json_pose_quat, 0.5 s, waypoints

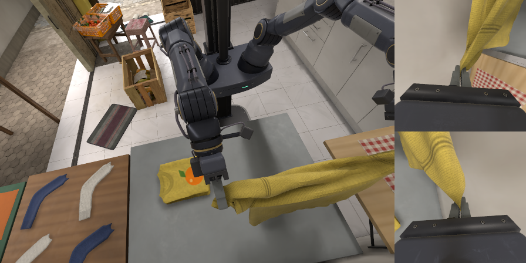R 785 -231 464, 76 0 -65, 65 1 76, 3. L 784 234 465, 76 0 -64, -64 0 -76, 2. Base. Camera 866 -241 911, -53 -1 -85, 20 97 -14
{"right": {"position": [0.785, -0.231, 0.464], "rotation": [0.298, 0.639, 0.644, 0.297], "gripper": 0.003}, "left": {"position": [0.784, 0.234, 0.465], "rotation": [0.298, -0.642, 0.640, -0.299], "gripper": 0.002}, "base": [0.000, 0.000, 0.000]}

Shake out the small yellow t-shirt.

{"right": {"position": [0.804, -0.232, 0.377], "rotation": [0.334, 0.621, 0.624, 0.336], "gripper": 0.000}, "left": {"position": [0.802, 0.234, 0.379], "rotation": [0.335, -0.624, 0.621, -0.336], "gripper": 0.000}}
